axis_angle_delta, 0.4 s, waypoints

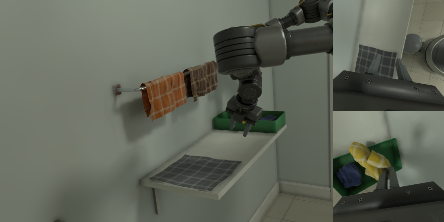R 706 -294 1004, 46 0 -89, 89 -4 45, 7. L 531 155 961, 40 -37 -84, -90 0 -43, 42. Base. Camera 41 1253 1339, 57 -79 -23, -82 -56 -12

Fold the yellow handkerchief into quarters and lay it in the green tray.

right position: 0.7 -1.2 -0.2; rotation: -0.49 -0.37 0.79 3.0; gripper: 0.6
left position: 0.0 0.0 0.0; rotation: -0.16 -0.99 0.06 0.3
base: 0.0 0.0 0.0
